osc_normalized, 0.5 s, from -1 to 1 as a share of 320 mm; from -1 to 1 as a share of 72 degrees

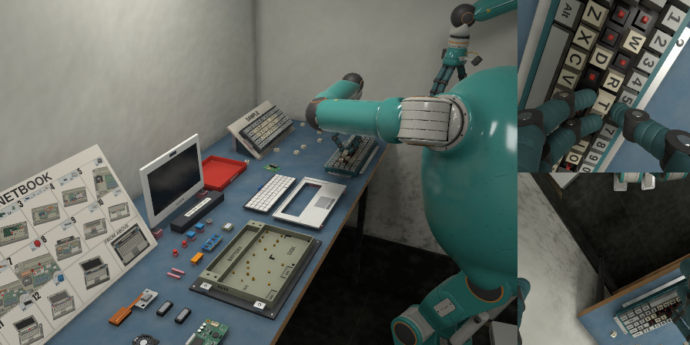R 290 -231 263, 0 0 -100, 0 100 0, 126, tips 0 -75 146, 12 74 147, -12 74 147. L 518 -19 45, 0 1 -100, 64 77 1, 8, tips 0 14 146, 12 -15 148, -12 -8 146. Base. Camera -483 1072 710, 72 -51 -46, -58 -81 -2

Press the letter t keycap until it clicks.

[0.000, 0.000, 0.000, 0.000, 0.000, 0.000, -1.00, 0.000, 0.000, 0.000, 0.000, 0.000, 0.000, 0.000, 0.000, 0.000, -0.027, -0.008, 0.019, -0.104, 0.084, -0.001, 0.62, 0.000, 0.019, 0.000, 0.000, -0.012, -0.003, 0.000, -0.026, 0.003, 0.000, 0.000, 0.000]
